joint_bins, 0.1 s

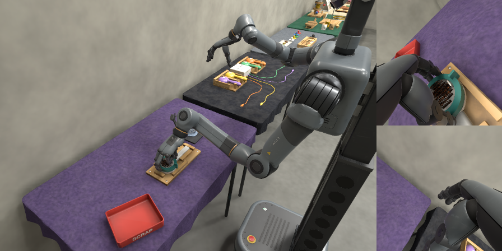R joints 42 50 -28 124 43 -98 54, 572 -167 335, 0 0 -100, 100 0 0, 96, tips 17 -13 122, 29 106 124, 6 107 125, -18 107 121. L joints 13 12 -12 88 -23 -97 88, 547 336 48, 0 0 -100, -22 -98 0, 77, tips 16 -1 124, 28 -95 125, 6 -95 124, -14 -43 57. Torso joints 677. Camera 55 984 825, 42 -70 -58, -85 -53 2

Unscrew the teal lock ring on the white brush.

128 128 128 128 128 128 128 255 128 128 128 128 128 128 128 128 128 128 128 128 128 128 128 128 128 128 128 167 128 128 128 128 128 128 128 128 128 128 128 128 128
